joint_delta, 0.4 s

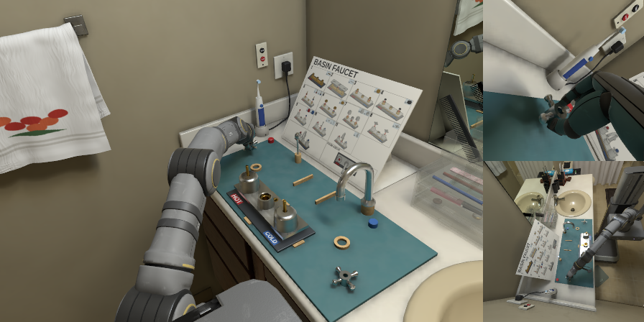R joints 42 57 3 54 -26 14 26, 592 -459 49, 23 -24 -94, 65 -68 34, 9, tips 12 24 104, 14 54 105, 5 37 56. Torso joints 450. Base. Camera -302 -14 630, 77 -35 -54, -47 -87 -11

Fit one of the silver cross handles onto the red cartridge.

R194389126675437673960491t502513496i501488496m500500497 T499 B500500500
